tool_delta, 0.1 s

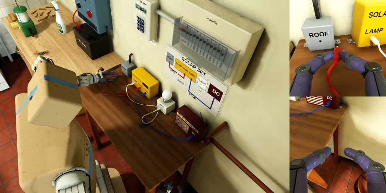R 139 1024 376, 45 53 72, 85 2 -53, 22, tips 0 -20 146, 0 19 147. L -194 1081 1158, 83 29 48, 50 -1 -86, 5, tips 0 9 145, 0 -12 146. Base. Camera 1140, 0 75 67, 100 0 0

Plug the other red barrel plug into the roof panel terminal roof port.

R500500500500500500499t500500500i500500500 L496466515511500496495t500468477i500547462 B500500500
